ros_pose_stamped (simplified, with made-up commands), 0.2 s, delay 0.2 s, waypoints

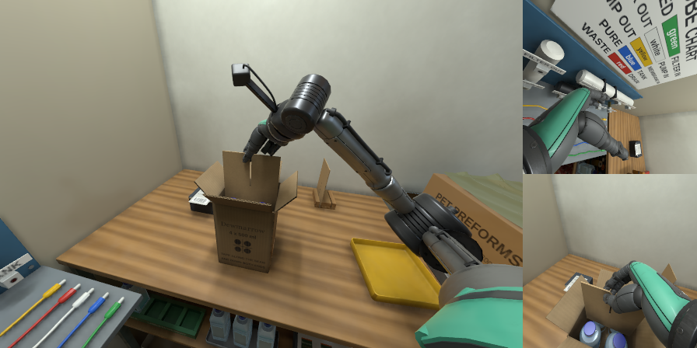R 514 -182 332, 40 37 -83, 81 -56 14, 0, tips 14 41 124, 22 53 125, 4 52 125, -10 43 56, -22 42 51. L 249 480 343, 75 -66 -7, -58 -70 43, 96, tips 15 12 123, 21 -106 124, 4 -106 125, -13 -107 122, -28 -104 102. Base. Head -25 22. Camera 132 -39 496, 80 -39 -46, -42 -91 4
right_pose: {position: {x: 0.5140, y: -0.1817, z: 0.3319}, orientation: {x: -0.839, y: -0.461, z: -0.279, w: 0.070}}
right_gripper: {position: 0.0000}
right_thumb: {thumb_x: 0.0141, thumb_y: 0.0406, thumb_z: 0.1235}
right_index: {index_x: 0.0219, index_y: 0.0534, index_z: 0.1248}
right_middle: {middle_x: 0.0043, middle_y: 0.0516, middle_z: 0.1249}
right_ring: {ring_x: -0.0097, ring_y: 0.0431, ring_z: 0.0560}
right_little: {little_x: -0.0217, little_y: 0.0417, little_z: 0.0506}
left_pose: {position: {x: 0.2489, y: 0.4803, z: 0.3431}, orientation: {x: 0.723, y: -0.102, z: 0.571, w: 0.375}}
left_gripper: {position: 0.0960}
left_thumb: {thumb_x: 0.0150, thumb_y: 0.0120, thumb_z: 0.1231}
left_index: {index_x: 0.0211, index_y: -0.1057, index_z: 0.1242}
left_middle: {middle_x: 0.0040, middle_y: -0.1062, middle_z: 0.1253}
left_ring: {ring_x: -0.0126, ring_y: -0.1069, ring_z: 0.1215}
left_little: {little_x: -0.0281, little_y: -0.1044, little_z: 0.1022}
base: {forward: 0.0000, left: 0.0000, turn_left: 0.000}
head: {pan: -0.432, tilt: 0.387}

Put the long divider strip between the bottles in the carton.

right_pose: {position: {x: 0.5140, y: -0.1817, z: 0.3019}, orientation: {x: -0.837, y: -0.467, z: -0.277, w: 0.070}}
right_thumb: {thumb_x: 0.0141, thumb_y: 0.0676, thumb_z: 0.1105}
right_index: {index_x: 0.0209, index_y: 0.0401, index_z: 0.1187}
right_middle: {middle_x: 0.0052, middle_y: 0.0367, middle_z: 0.1160}
right_ring: {ring_x: -0.0099, ring_y: 0.0426, ring_z: 0.0557}
right_little: {little_x: -0.0213, little_y: 0.0417, little_z: 0.0506}
left_pose: {position: {x: 0.2490, y: 0.4803, z: 0.3434}, orientation: {x: 0.723, y: -0.103, z: 0.571, w: 0.375}}
base: {forward: -0.0004, left: 0.0001, turn_left: 0.001}
head: {pan: -0.431, tilt: 0.388}
